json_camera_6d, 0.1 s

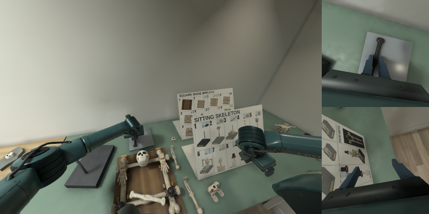R 393 225 446, 56 62 55, 23 53 -82, 92. L -167 191 693, -13 52 85, 96 -14 23, 16. Base. Camera 569, 0 -84 -55
{"right": {"position": [0.393, 0.225, 0.446], "rotation": [0.797, -0.584, -0.153, 0.228, 0.526, -0.819], "gripper": 0.092}, "left": {"position": [-0.167, 0.191, 0.693], "rotation": [-0.236, -0.845, 0.480, 0.963, -0.136, 0.235], "gripper": 0.016}, "base": [0.000, 0.000, 0.000]}

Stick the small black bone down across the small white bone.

{"right": {"position": [0.393, 0.225, 0.446], "rotation": [0.797, -0.584, -0.153, 0.228, 0.526, -0.819], "gripper": 0.092}, "left": {"position": [-0.167, 0.191, 0.693], "rotation": [-0.237, -0.845, 0.479, 0.963, -0.137, 0.234], "gripper": 0.000}, "base": [0.000, 0.000, -0.001]}
